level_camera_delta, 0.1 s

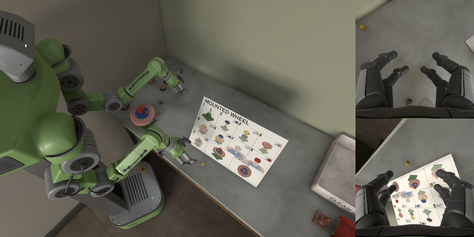R -19 896 408, 55 83 9, -23 5 97, 90, tips 19 -53 146, 18 53 146, -18 53 147, -18 -53 147. L -47 902 852, 49 86 14, 25 2 -97, 73, tips 18 44 146, 18 -45 147, -18 -21 147, -18 22 147. Base. Camera 1017, -7 82 57, 100 8 0

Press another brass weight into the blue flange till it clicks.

R500500500t500500500i500501500m500500500r500501500 L519508550502487497499t500500500i500500500m500500500r500501501 B500500500
